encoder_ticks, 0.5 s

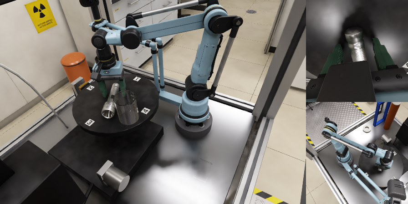R joints 60 -8 99 2 90 89, 163 -263 204, 4 2 -100, -51 86 0, 63. Camera 556 212 694, -58 -44 -68, -54 84 -8
2729,1952,3176,2076,3074,3062,63

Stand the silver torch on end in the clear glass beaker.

2729,1952,3176,2076,3074,3062,49
